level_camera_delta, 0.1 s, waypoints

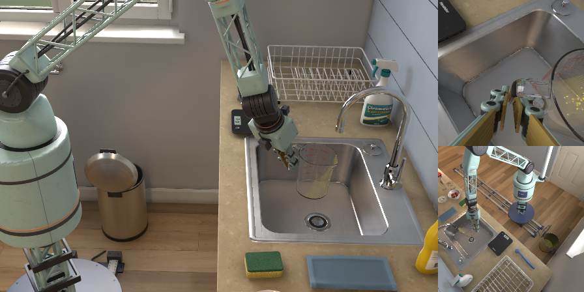R 258 1007 1342, 38 87 32, 70 -4 -71, 9. Base. Camera 1954, 1 58 82, 100 -2 0

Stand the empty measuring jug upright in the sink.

R500499500500500500491 B500500500
